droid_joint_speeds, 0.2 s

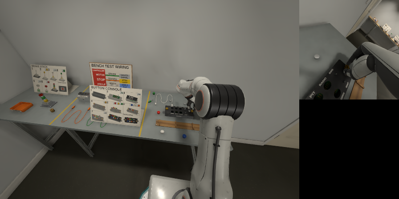R joints -2 30 94 -64 70 88, 681 -106 926, 0 -2 -100, 18 -98 2, 7, tips 21 45 177, 22 84 178, 10 64 98, -14 59 89, -31 57 80. Torso joints 504. Base. Head 8 41. Camera 25 168 1578, 75 11 -66, 14 -99 0

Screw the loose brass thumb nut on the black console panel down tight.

[0.00, 0.00, -0.01, 0.00, 0.00, 0.00, 0.92, -0.016, -0.082, 0.016, -0.011, 0.078, 0.015, 0.000, 0.000, 0.000, 0.000, 0.000, 0.000, 0.000, 0.000, 0.000, 0.000, 0.000, 0.000, 0.00, 0.00, 0.00]
